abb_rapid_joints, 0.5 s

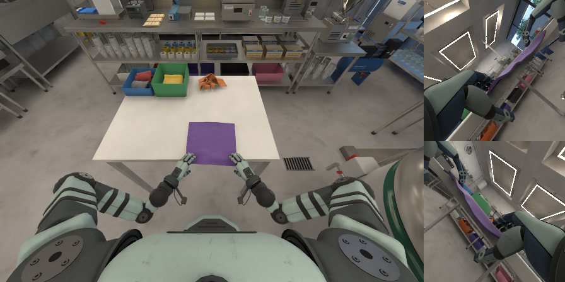R joints 53 48 48 119 -75 19 -142, 410 -103 783, 63 34 -70, 62 33 71, 70, tips 13 -2 105, 17 81 106, 3 81 106, -11 81 102. L joints 56 45 43 119 -78 21 -141, 409 98 784, 62 -35 -70, -62 34 -71, 70, tips 13 2 104, 17 -81 106, 3 -80 105, -10 -81 102. Torso joints 687. Base. Head 0 56. Camera 123 0 1408, 56 0 -83, 0 -100 0
T_ROB_R: MoveAbsJ [52.8,47.6,47.5,119.2,-75.3,19.2,-141.7], vmax, fine, tool0;
T_ROB_R: g_MoveTo 70.4;
T_ROB_R: Set_thumb [12.7,-2.3,104.7];
T_ROB_R: Set_index [17.4,80.6,105.6];
T_ROB_R: Set_middle [3.4,80.7,105.5];
T_ROB_R: Set_ring [-10.6,80.9,102.3];
T_ROB_L: MoveAbsJ [56.3,45.3,42.6,119.2,-78.1,20.7,-140.8], vmax, fine, tool0;
T_ROB_L: g_MoveTo 69.9;
T_ROB_L: Set_thumb [12.6,1.8,104.4];
T_ROB_L: Set_index [17.2,-80.8,105.5];
T_ROB_L: Set_middle [2.9,-80.5,105.2];
T_ROB_L: Set_ring [-10.4,-81.3,102.0];
Set_torso [687.0];
Set_base [0.0,0.0,0.0];
Set_head [0.0,55.9];

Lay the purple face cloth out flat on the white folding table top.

T_ROB_R: MoveAbsJ [50.9,49.8,51.3,119.3,-72.5,18.4,-141.2], vmax, fine, tool0;
T_ROB_R: g_MoveTo 67.4;
T_ROB_R: Set_thumb [12.5,-2.6,104.8];
T_ROB_R: Set_index [17.1,78.6,106.0];
T_ROB_R: Set_middle [3.8,77.6,105.9];
T_ROB_R: Set_ring [-10.7,81.2,101.7];
T_ROB_L: MoveAbsJ [52.9,48.4,47.2,120.6,-75.2,19.1,-142.3], vmax, fine, tool0;
T_ROB_L: g_MoveTo 68.5;
T_ROB_L: Set_thumb [12.6,1.7,104.6];
T_ROB_L: Set_index [17.7,-79.2,105.7];
T_ROB_L: Set_middle [3.8,-78.5,105.3];
T_ROB_L: Set_ring [-10.5,-81.8,102.0];
